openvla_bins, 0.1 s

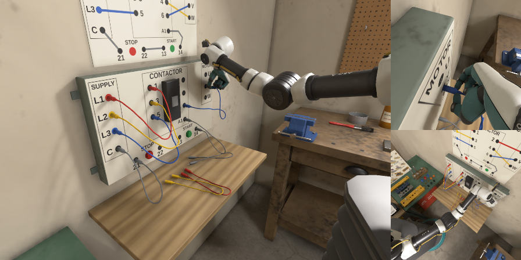R 70 -192 1001, -47 75 46, 64 -7 77, 0, tips 14 36 105, 19 57 107, 6 44 66, -10 42 59, -21 40 54. Base. Camera 549, -2 -91 -41

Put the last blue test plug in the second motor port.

130 125 126 128 128 128 30 128 127 128 128 128 128 128 128 128 128 128 129 128 128 128 128 128 128
